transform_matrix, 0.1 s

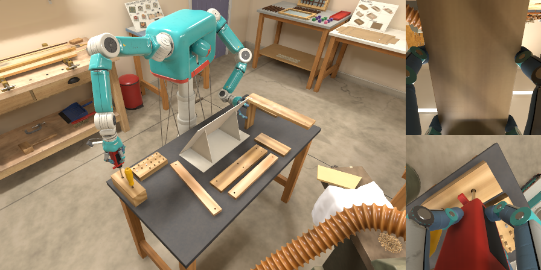R 87 -731 202, 0 0 -100, 6 100 0, 35, tips 0 -23 122, 24 0 122, 0 26 122, -25 0 122. L 448 33 138, 97 -26 1, 19 68 -71, 108, tips 0 60 124, 61 0 124, 0 -61 124, -60 0 124. Base. Camera 811 -1255 1033, -36 67 -65, 88 48 1
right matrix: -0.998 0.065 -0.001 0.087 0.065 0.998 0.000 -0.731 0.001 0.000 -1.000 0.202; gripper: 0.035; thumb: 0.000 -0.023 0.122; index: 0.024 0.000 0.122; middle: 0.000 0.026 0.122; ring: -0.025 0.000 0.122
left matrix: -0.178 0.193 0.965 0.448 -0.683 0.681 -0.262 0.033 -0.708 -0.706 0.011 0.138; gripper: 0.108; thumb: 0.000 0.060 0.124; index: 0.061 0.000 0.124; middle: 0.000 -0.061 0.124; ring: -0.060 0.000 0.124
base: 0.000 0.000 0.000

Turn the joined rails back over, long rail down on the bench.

right matrix: -0.998 0.065 -0.002 0.088 0.065 0.998 0.000 -0.731 0.002 0.000 -1.000 0.187; gripper: 0.020; thumb: 0.000 0.008 0.099; index: -0.019 0.000 0.086; middle: 0.000 -0.019 0.086; ring: 0.020 0.000 0.086
left matrix: -0.171 0.199 0.965 0.448 -0.687 0.678 -0.262 0.034 -0.706 -0.708 0.021 0.132; gripper: 0.093; thumb: 0.000 0.019 0.119; index: 0.000 -0.001 0.109; middle: -0.005 0.000 0.108; ring: 0.001 -0.001 0.107
